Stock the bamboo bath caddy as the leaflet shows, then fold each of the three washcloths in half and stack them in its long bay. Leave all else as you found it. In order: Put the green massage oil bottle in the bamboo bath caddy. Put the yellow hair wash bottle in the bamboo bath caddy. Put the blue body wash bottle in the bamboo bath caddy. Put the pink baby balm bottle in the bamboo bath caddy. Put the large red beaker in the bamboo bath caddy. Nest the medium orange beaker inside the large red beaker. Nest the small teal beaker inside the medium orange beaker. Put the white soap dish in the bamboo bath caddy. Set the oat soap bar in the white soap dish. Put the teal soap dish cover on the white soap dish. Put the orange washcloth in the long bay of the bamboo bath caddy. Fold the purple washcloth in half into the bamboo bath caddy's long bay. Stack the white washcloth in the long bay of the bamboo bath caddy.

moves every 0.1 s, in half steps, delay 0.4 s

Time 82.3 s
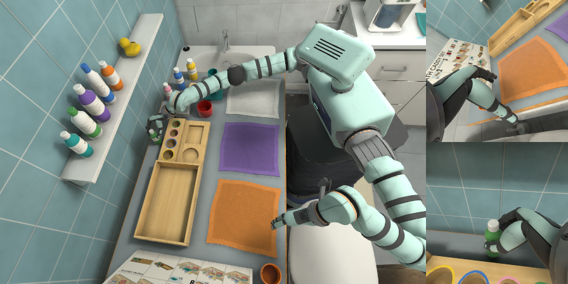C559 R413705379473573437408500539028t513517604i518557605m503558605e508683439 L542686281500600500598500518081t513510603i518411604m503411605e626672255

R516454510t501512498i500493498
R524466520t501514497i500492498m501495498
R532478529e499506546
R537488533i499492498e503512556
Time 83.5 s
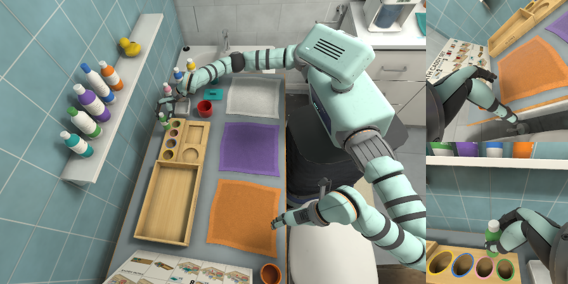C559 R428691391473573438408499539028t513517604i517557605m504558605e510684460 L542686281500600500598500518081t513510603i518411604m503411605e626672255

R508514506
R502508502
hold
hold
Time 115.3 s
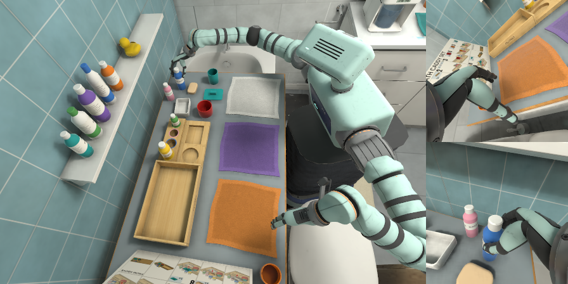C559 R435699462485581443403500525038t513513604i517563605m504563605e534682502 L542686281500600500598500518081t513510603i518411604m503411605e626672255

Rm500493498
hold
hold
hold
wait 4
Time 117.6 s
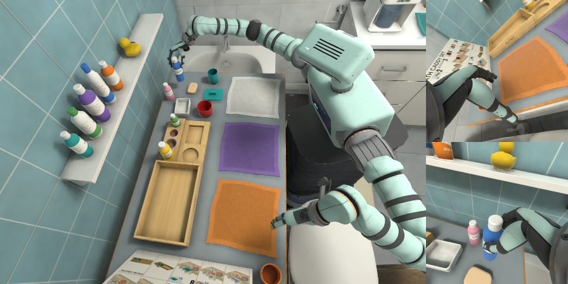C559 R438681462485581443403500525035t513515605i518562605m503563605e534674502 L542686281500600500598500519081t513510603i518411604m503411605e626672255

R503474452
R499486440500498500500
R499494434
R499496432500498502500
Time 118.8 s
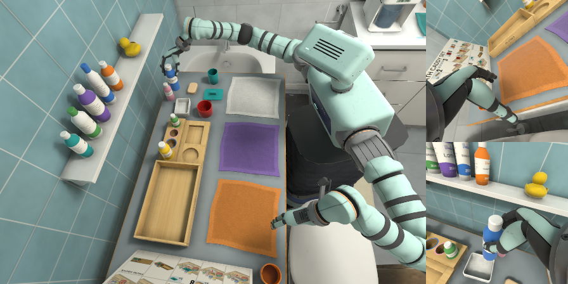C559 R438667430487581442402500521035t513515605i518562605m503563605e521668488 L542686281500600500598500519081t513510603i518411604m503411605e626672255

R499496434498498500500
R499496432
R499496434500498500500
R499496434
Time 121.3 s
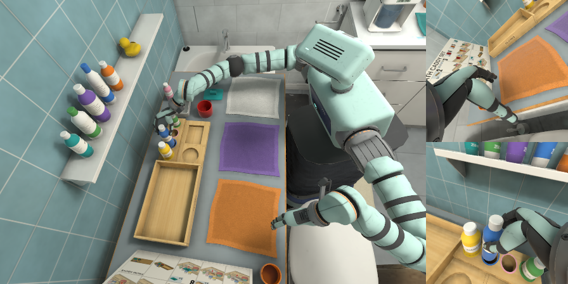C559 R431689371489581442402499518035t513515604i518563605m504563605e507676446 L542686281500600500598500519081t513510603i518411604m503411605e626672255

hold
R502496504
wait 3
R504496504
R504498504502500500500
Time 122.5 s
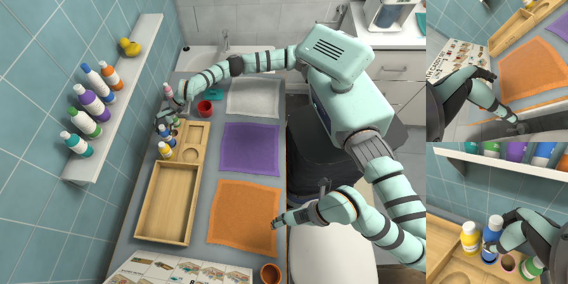C559 R431689371489581443402499518035t513515604i518563605m504563605e507676446 L542686281500600500598500519081t513510603i518411604m503411605e626672255

R502504502
R504508502
R504506502
R502504504
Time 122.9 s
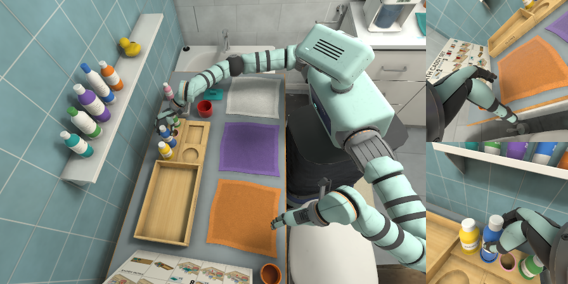C559 R432691372489582444402499518035t513515604i518563605m504563605e507676447 L542686281500600500598500519081t513510603i518411604m503411605e626672255

R502506502
R502506502
R502506502
R504506504
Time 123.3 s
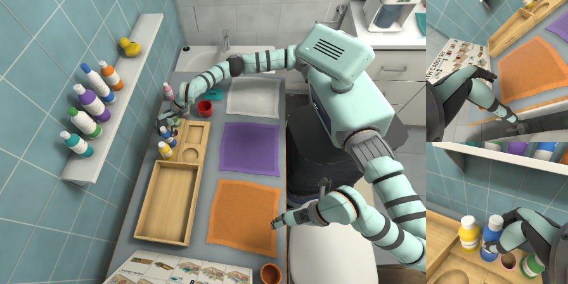C559 R432693372489582444402499518035t513515604i518563605m504563605e507677447 L542686281500600500598500519081t513510603i518411604m503411605e626672255

R504504504
R502504502
R502504502
R502502502
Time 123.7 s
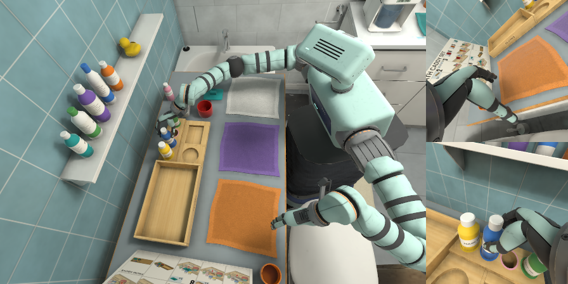C559 R431695372489582444402499518035t513515604i518563605m504563605e507678447 L542686281500600500598500519081t513510603i518411604m503411605e626672255

R502500504
hold
hold
hold
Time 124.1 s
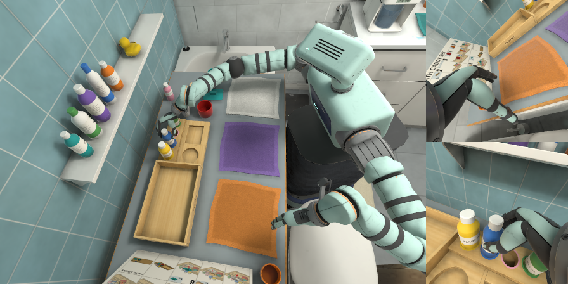C559 R432697372489582444402499518035t514515604i518563605m504563605e508679447 L542686281500600500598500518081t513510603i518411604m503411605e626672255

Rt500509499i499494499m500497499
Rt499500500i500499500m500500501
Rt500499500i500501500m500501500
Rt500499500i500502500m500502500
Rt500499500i500502500m500502500
Rt500498500i500503500m500503500
Rt499492500i500508500m500508500
Rt499487500i500512500m500512500
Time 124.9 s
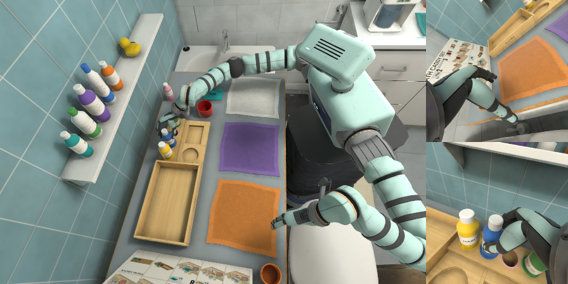C559 R432697372489582444402499518038t514513605i518564606m504564606e508680447 L542686281500600500598500518081t513510603i518411604m503411605e626672255

Rt499490500
hold
hold
hold
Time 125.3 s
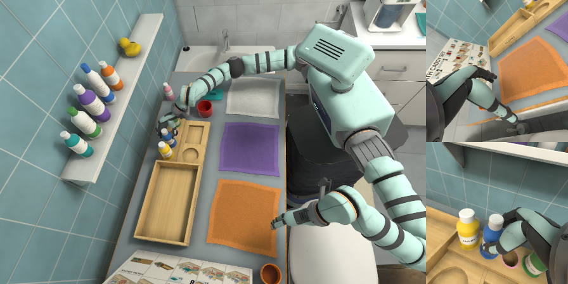C559 R431697372489582444402499518044t514511605i518568606m504568606e508680447 L542686281500600500598500519081t513510603i518411604m503411605e626672255

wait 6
R504486504
R506474510
R506456516
R508440522
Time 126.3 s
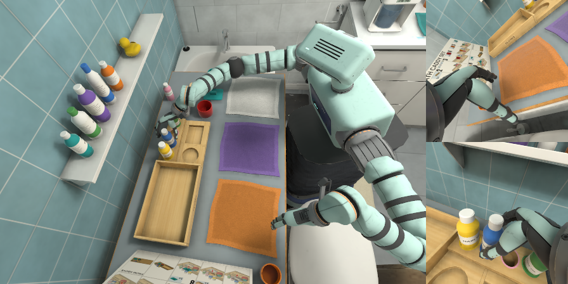C559 R432697372489582444402499518064t513501605i518577606m504578606e508680447 L542686281500600500598500519081t513510603i518411604m503411605e626672255

R510432528
R507434530
R503446538
R501462548502500500500
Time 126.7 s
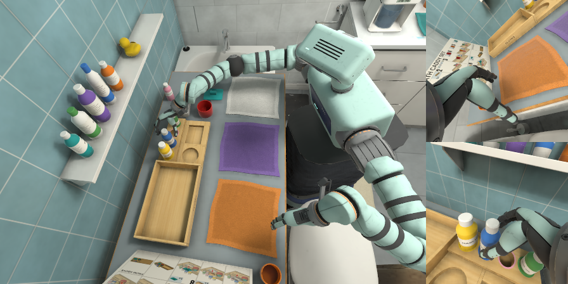C559 R432692373489582444402499518064t513501605i518577606m504578606e507677449 L542686281500600500598500518081t513510603i518411604m503411605e626672255

R499478560506498498500
R495492568506498498500
R493500572506498498500
R493502574506500498500
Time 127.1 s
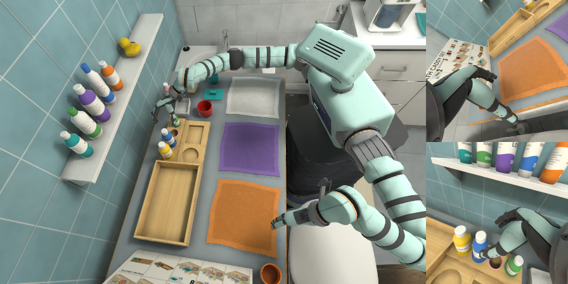C559 R433679380489582444402499518064t513501605i518577606m504578606e507672453 L542686281500600500598500518081t513510603i518411604m503411605e626672255

R493502576506500500500
R493502576508498500500
R493502574506498498500e511494534
R493502574506500498500
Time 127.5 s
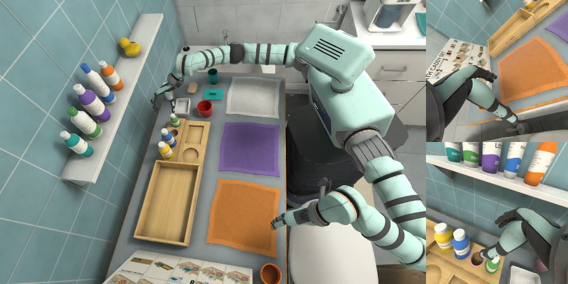C559 R432677394491585448401499516064t513501605i518577606m504578606e509671461 L542686281500600500598500518081t513510603i518411604m503411605e626672255

R493502576506500498500
R493504574506498498500
R493502574508498500500
R493504574508500500500
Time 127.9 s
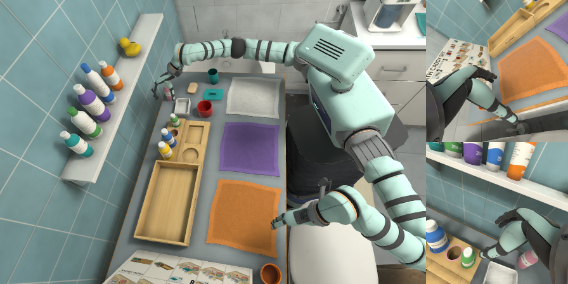C559 R430678410492587452401499516064t513501605i518577606m504578606e512670470 L542686281500600500598500518081t513510603i518411604m503411605e626672255

R493502574506500498500
R493504572506500498500
R491516560506500500500
R487528546504500500500
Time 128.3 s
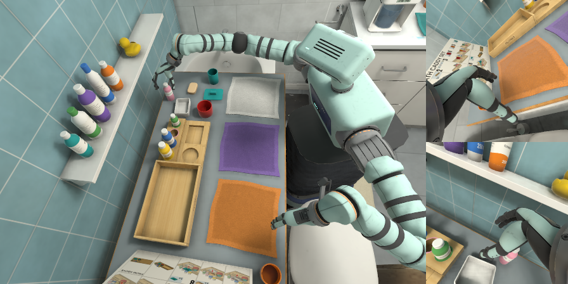C559 R428680427493590456401499515064t513501605i518577606m504578606e514670477 L542686281500600500598500518081t513510603i518411604m503411605e626672255

R486544528
R486560510502500500500
R488566500
R494562494
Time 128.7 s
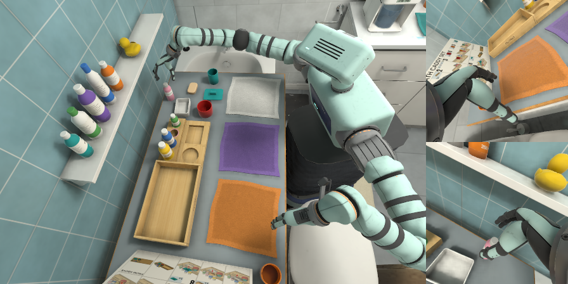C559 R426682442494592460401500514064t513501605i518577606m504578606e517670481 L542686281500600500598500518081t513510603i518411604m503411605e626672255

R500544494
R502526496
R502512498
hold
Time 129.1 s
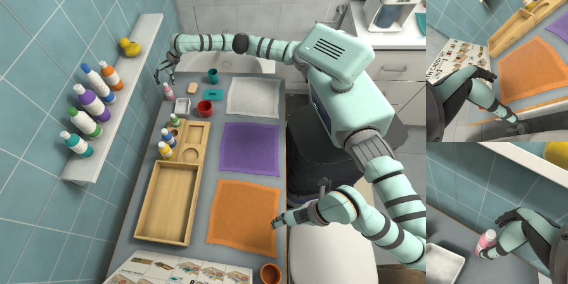C559 R422695445494592461401500514064t513501605i518577606m504578606e516676481 L542686281500600500598500518081t513510603i518411604m503411605e626672255

hold
hold
hold
hold
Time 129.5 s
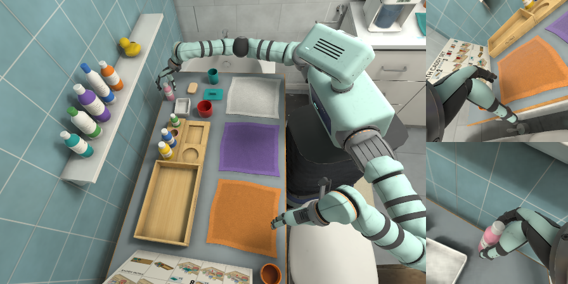C559 R422703444494592462401500514064t513501605i518577606m504578606e517679481 L542686281500600500598500518081t513510603i518411604m503411605e626672255

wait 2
Rt500504500i500496500m500496500
hold
Rm500495500
Rt500504500i500496500m500495500
Rt500504500i500496500m500495500
Ri500496500m500495500
Rt500504500i500496500m500495500
Rt500504500i500495500m500494500
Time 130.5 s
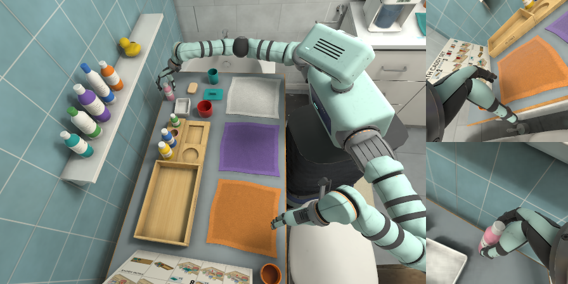C559 R422703444494592462401500514057t513504605i518574606m504574606e517679481 L542686281500600500598500518081t513510603i518411604m503411605e626672255

Rm499494500
Rt500504500i500495500m499494500
Rt500504500i500495500m500494500
Rt500504500i500494500m500494500
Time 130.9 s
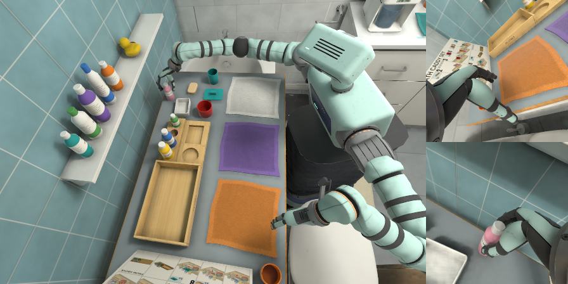C559 R422703444494592462401500514049t513507605i518570606m504569606e517679481 L542686281500600500598500518081t513510603i518411604m503411605e626672255

Rt500505500i500494500m500493500
Rt499500500i500494500m500499499
Ri500494500
R502498500t500504499i500498499m500496498
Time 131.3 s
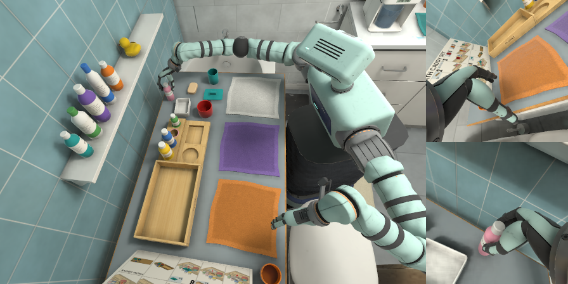C559 R422703444494592462401500514038t513512605i518564606m503561606e517679481 L542686281500600500598500518081t513510603i518411604m503411605e626672255

Rt501512498i500495498m500494498
Rt501517497i499493497m500493498
hold
hold
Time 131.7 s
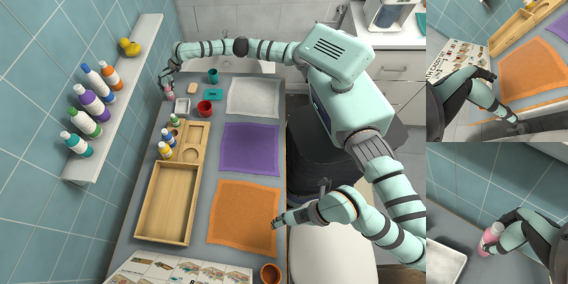C559 R422703444494592462401500514034t513512605i518559606m503559606e517679481 L542686281500600500598500519081t513510603i518411604m503411605e626672255

Ri500492499
Ri500492498m501493498
Rt501516497
Ri500491498
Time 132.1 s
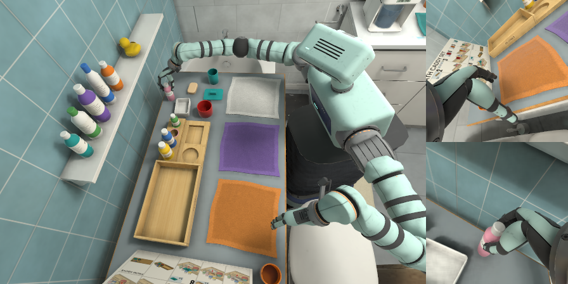C559 R422703444494592462401500514031t513514604i517558605m503557605e517679480 L542686281500600500598500519081t513510603i518411604m503411605e626672255

hold
hold
hold
hold
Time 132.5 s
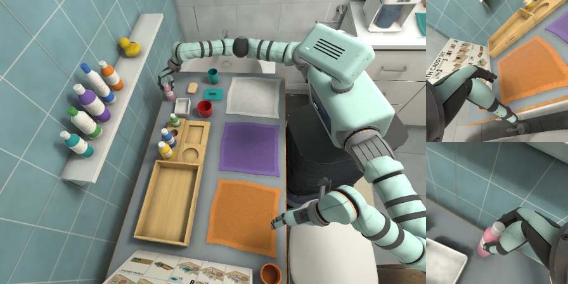C559 R422703444494592462401500514031t513514604i518557605m503557605e517679480 L542686281500600500598500518081t513510603i518411604m503411605e626672255

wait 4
R504486500
R504476500
R506458498
R510444494
R516442486
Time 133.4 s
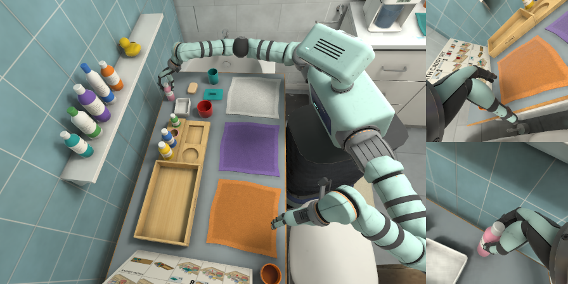C559 R422703444494592462401500514031t513514604i518557605m504557605e517679480 L542686281500600500598500518081t513510603i518411604m503411605e626672255

R520444476
R525448468
R527450464
R527450462
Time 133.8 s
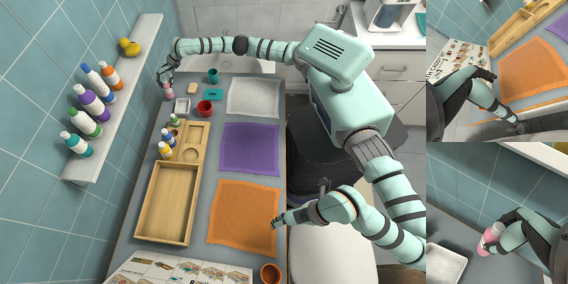C559 R423695443494592462401500514031t513514604i518557605m504557605e516676480 L542686281500600500598500519081t513510603i518411604m503411605e626672255

R529452462
R527452462
R525456460
R521462454
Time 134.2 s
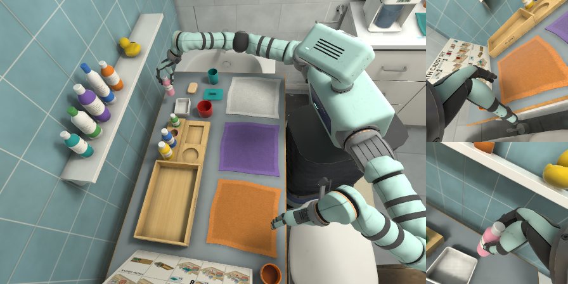C559 R427684437494592462401500514031t513514604i518557605m504557605e516671480 L542686281500600500598500519081t513510603i518411604m503411605e626672255

R515470450498498500500t502516498
R509480446
R505490440500498500500
R503494438500496500500
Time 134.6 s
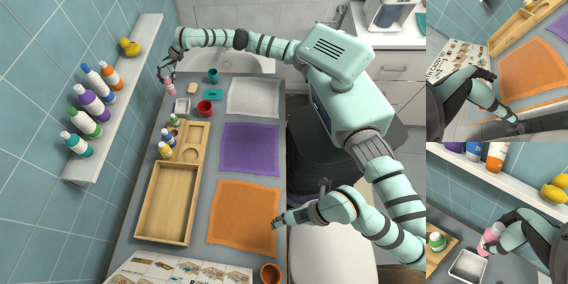C559 R432674428494592462401500514031t513514604i518557605m504557605e515667478 L542686281500600500598500519081t513510603i518411604m503411605e626672255

R503494438
R501494438500498500500
R501494438
R501496438500498502500
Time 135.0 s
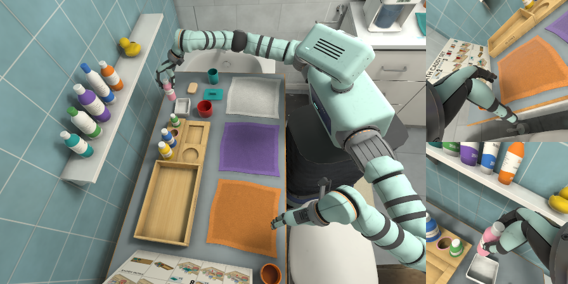C559 R434670416495592461401500513031t514514605i518557605m504557605e512665471 L542686281500600500598500519081t513510603i518411604m503411605e626672255

R501496438498496502500
R503500444
R503508452500498500500
R503522464
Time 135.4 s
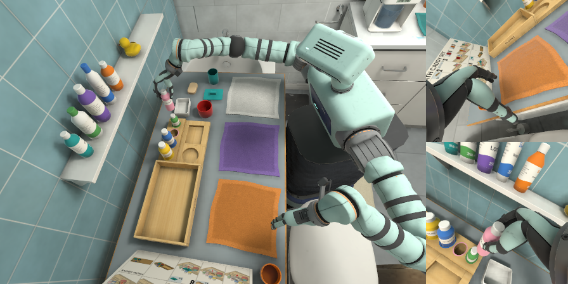C559 R434670403496592461401500511031t514514605i518557605m504557605e509663461 L542686281500600500598500519081t513510603i518411604m503411605e626672255

R502536478
R502548490e498524502
R502556498
R502558502
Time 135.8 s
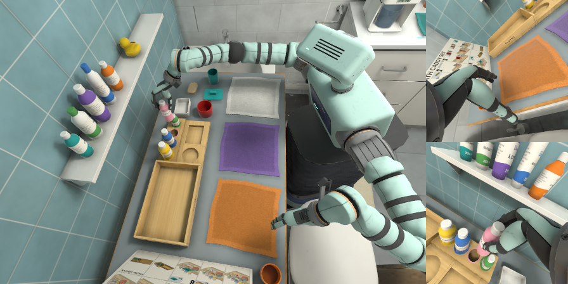C559 R433671388497592461400500509031t514514605i518557605m504557605e508663451 L542686281500600500598500519081t513510603i518411604m503411605e626672255

R502554502
R502540502
R502522502
R504508502
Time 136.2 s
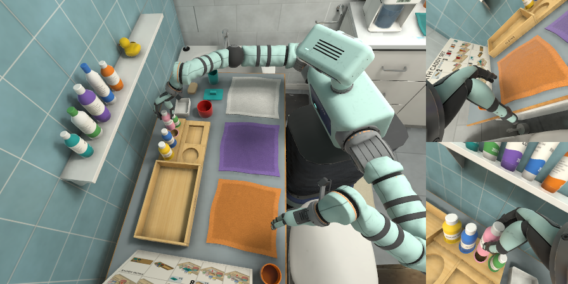C559 R433682384496592461400500509031t514514605i518557605m504557605e507668451 L542686281500600500598500518081t513510603i518411604m503411605e626672255

hold
hold
hold
hold
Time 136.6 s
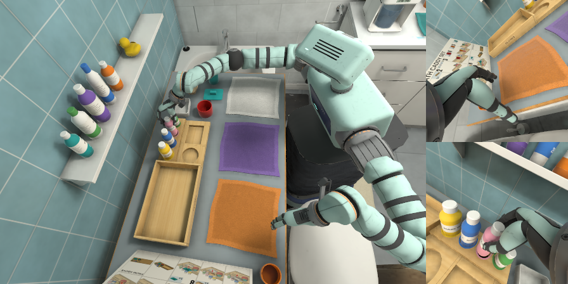C559 R433692384496592461400500509031t514514605i518557605m504557605e507673452 L542686281500600500598500518081t513510603i518411604m503411605e626672255

hold
hold
R502496504
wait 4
R502498504
R500500504502500500500
R500500504504500500500
R500500504
R500502504502500500500t500516497m500492498
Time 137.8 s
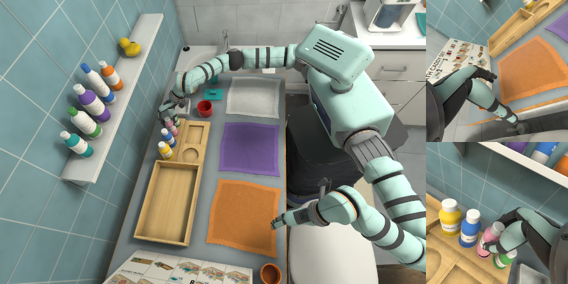C559 R433692385496592461400500509031t514514605i518557605m504557605e507673453 L542686281500600500598500518081t513510603i518411604m503411605e626672255

R502506504
R502506502
R502506502
R502506502
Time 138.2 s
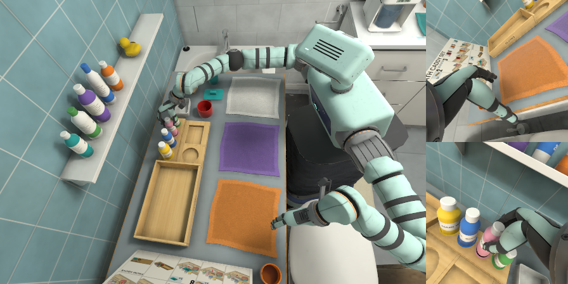C559 R433693385497593463400500509031t514514605i518557605m504557605e507673452 L542686281500600500598500518081t513510603i518411604m503411605e626672255

R502506504
R504506504
R504506502
R502506502
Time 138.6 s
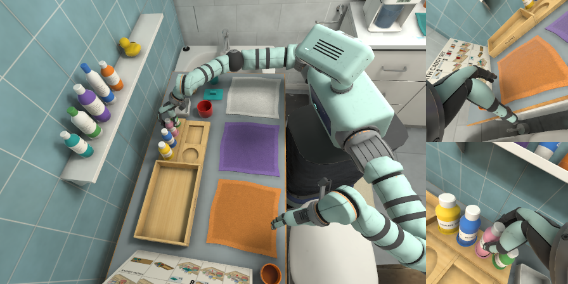C559 R432695385497593464400500509031t514514605i518557605m503557606e507674452 L542686281500600500598500519081t513510603i518411604m503411605e626672255

R502506502
R502506502
R502506502
R504506502
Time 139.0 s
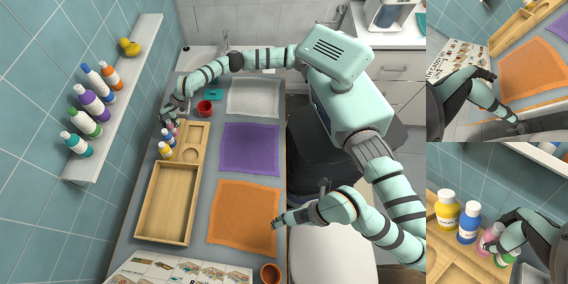C559 R433697385497593464400500509031t514514605i518557605m503557606e507676453 L542686281500600500598500518081t513510603i518411604m503411605e626672255

R504504502
hold
R502498502
hold
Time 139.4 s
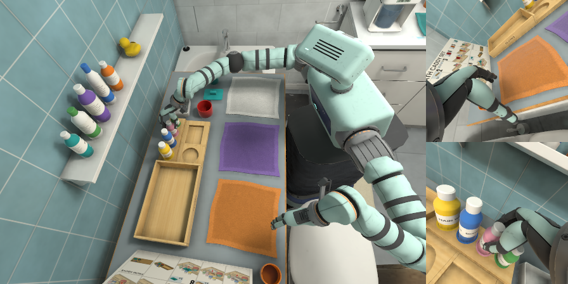C559 R432700385497593464400500509031t514514605i518557605m503557606e508677453 L542686281500600500598500519081t513510603i518411604m503411605e626672255

hold
Rt500508499i499496499m500496499
Rt499500500i500500501m500499500
Rt500499500i500501500m500501500
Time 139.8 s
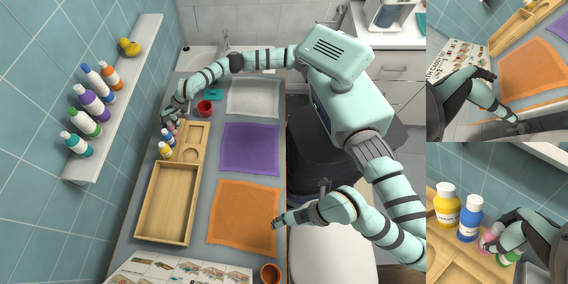C559 R433701385497593464400500509031t514514605i518557605m503557606e508677453 L542686281500600500598500519081t513510603i518411604m503411605e626672255

Rt500499500i500502500m500502500
Rt500499500i500502500m500503500
Rt500498500i500503500m500503500
Rt500493500i500510500m500511500
Rt499489499i500515499m500515499
Rt499492499m500514499
Rt499497499
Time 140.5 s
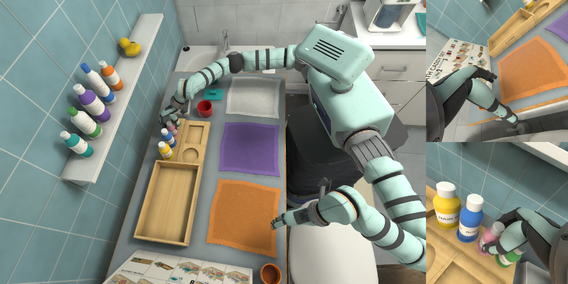C559 R432701385497593464400500509036t514511605i518560606m503560606e508677453 L542686281500600500598500518081t513510603i518411604m503411605e626672255

hold
Rt500501500
hold
hold
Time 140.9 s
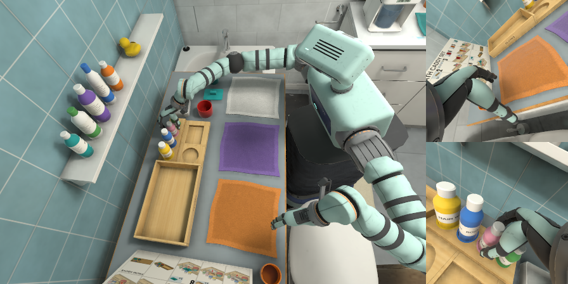C559 R432701385497593464400500509057t513502604i518572605m503573605e508677453 L542686281500600500598500518081t513510603i518411604m503411605e626672255

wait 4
R504486506t500496500i499505500m500504500
R504474508t500490500i499510500m500510500
R504454510t500488499i500510500m500513500
R506438514t500490499
R512434520i500505499
R520442524
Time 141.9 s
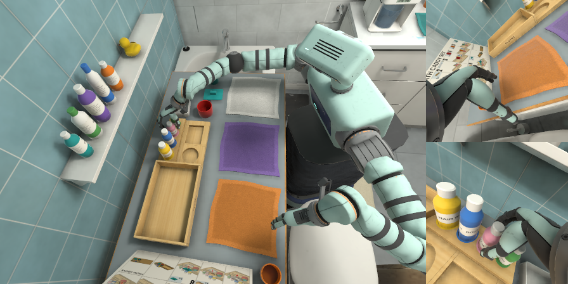C559 R433701385497593464400500509060t513503604i518575605m503576605e508677453 L542686281500600500598500519081t513510603i518411604m503411605e626672255

R531458533504498500500
R541478539510496500500
R551492545512496500500
R557502547512496498500
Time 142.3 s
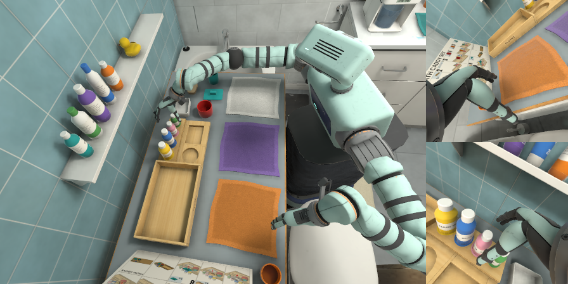C559 R434689388497593464400500509081t513490603i518586605m503589605e508672454 L542686281500600500598500518081t513510603i518411604m503411605e626672255

R559506549510496498500e519492558
R561506549510496498500
R561506551512496498500
R559508549512496496500
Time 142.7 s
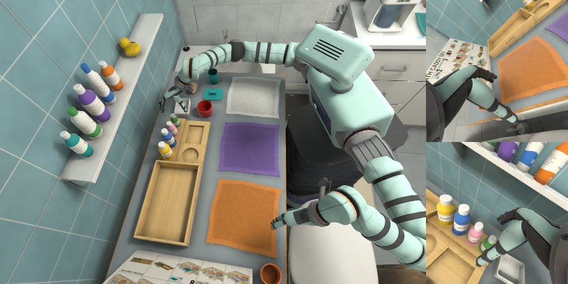C559 R442683396496595469400498507081t513489603i518589604m503589605e509669464 L542686281500600500598500518081t513510603i518411604m503411605e626672255

R557508549512496496500
R555510545512494496500
R547522537510496498500
R534538527506498498500
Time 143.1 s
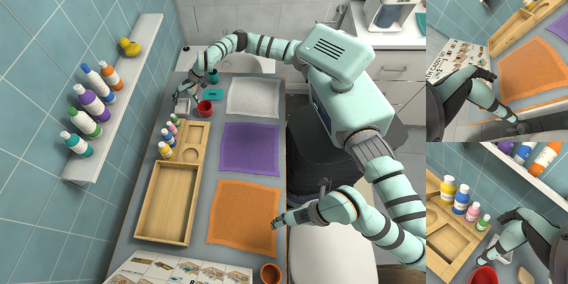C559 R454685405497597476400498504081t513489603i518589604m503589605e515667478 L542686281500600500598500518081t513510603i518411604m503411605e626672255

R518552516
R508558508
R504548502
R502530500
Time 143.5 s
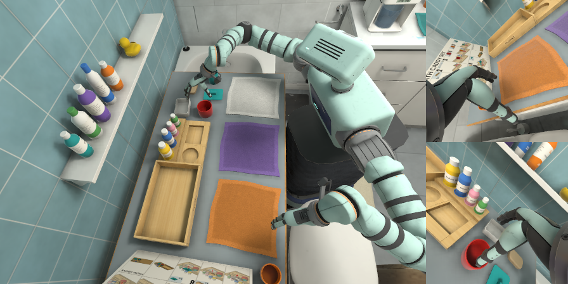C559 R467688416499599485400499501081t513489603i518589604m503589605e521666488 L542686281500600500598500518081t513510603i518411604m503411605e626672255

R502512500
hold
hold
hold
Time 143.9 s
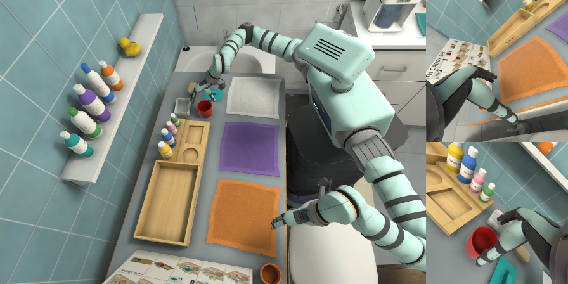C559 R469700418500599486400500500081t513489603i518589604m503589605e523671491 L542686281500600500598500518081t513510603i518411604m503411605e626672255

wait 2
R502502502
R500506502
R500514502
R502522502
R502526502
